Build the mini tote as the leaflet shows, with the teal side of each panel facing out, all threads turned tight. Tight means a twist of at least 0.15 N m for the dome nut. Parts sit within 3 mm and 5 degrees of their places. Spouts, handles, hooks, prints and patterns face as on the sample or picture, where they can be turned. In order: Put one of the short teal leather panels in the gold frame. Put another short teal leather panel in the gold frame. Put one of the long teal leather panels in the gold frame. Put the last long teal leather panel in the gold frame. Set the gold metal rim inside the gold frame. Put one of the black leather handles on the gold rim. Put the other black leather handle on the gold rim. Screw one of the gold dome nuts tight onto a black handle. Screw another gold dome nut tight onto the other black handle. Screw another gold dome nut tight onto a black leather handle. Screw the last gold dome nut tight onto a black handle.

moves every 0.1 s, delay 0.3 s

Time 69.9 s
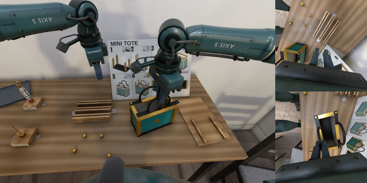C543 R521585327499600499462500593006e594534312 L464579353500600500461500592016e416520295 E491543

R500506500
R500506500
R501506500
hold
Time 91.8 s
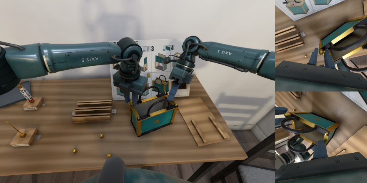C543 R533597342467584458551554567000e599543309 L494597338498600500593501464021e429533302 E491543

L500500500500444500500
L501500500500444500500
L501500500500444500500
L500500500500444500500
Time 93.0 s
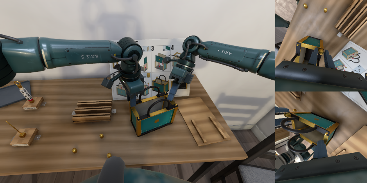C543 R533597342467584458551554567000e599543309 L494596338499600500447499585021e430529302 E491543

L501500501501445500500
L500501500501445500500
L500501500500444500500
L500500500500444500500e503491499
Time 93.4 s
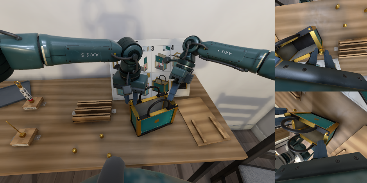C543 R533597342467584458551554567000e599543309 L494596338499600500401499517021e430526302 E491543

L501500500500445500500
L500500500500444500500
L500500501500444500500
L500500501500444500500
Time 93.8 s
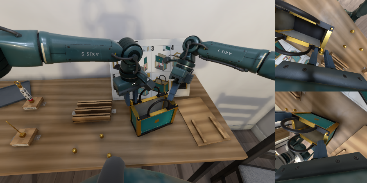C543 R533597342467584458551554567000e599543309 L494596338499600501421499439021e431523302 E491543

L501501500500448500500
L500500500500468500500
L500500500500488500500
hold
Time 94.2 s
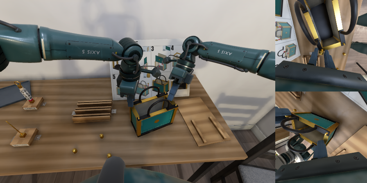C543 R533597342467584458551554567000e599543309 L494597338499600500493500400021e433521301 E491543

L500500501500500500500
L500500500500500500479
hold
hold
hold
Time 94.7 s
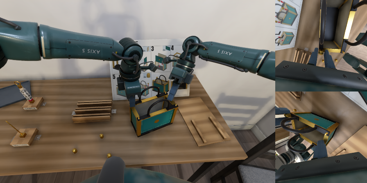C543 R533597342467584458551554567000e599543309 L494597338499600500522501402021e433519301 E491543

L500501501500504500500
L500501501500523500500
L500501501500544500500
L500501501500554500500
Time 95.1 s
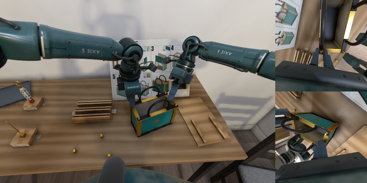C543 R533597342467584458551554567000e599543309 L494597338499600500522501402015e433519301 E491543

L500501501500556500500
L500501501500556500500
L500501501499556500500
L500501501499555500500
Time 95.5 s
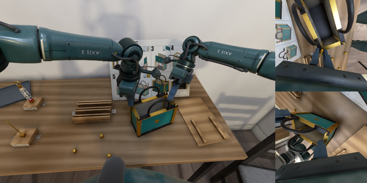C543 R533597343467584458551554567000e599543309 L494597338499600501468500405015e432522301 E491543

L500501501500556500500
L501501501500556500500
L501501501500555501500
L501501500500555501500e501501500
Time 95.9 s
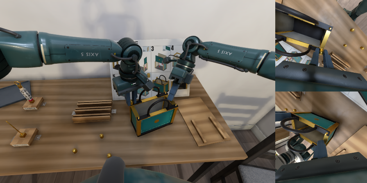C543 R533597343467584458551553567000e599543309 L494597338499600500408499460015e430525302 E491543

L501501500500556500500
L501501500500556500500
L501501500500556500500
L502501500500556500500
